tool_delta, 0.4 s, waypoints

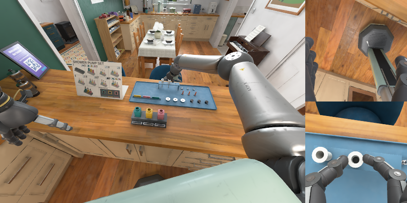R 152 543 740, -2 82 58, 100 -2 6, 21, tips 0 -21 145, 23 95 135, 0 18 147, -23 94 136. L -391 350 163, 0 100 0, 98 0 22, 126, tips 0 76 145, 23 -74 147, 0 -74 147, -23 -74 147. Base. Camera 1589, 0 75 66, 100 0 0

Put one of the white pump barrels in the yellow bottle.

R506500492500500500485t500505498i500494504m500492497r500493504 L500500500 B500500500
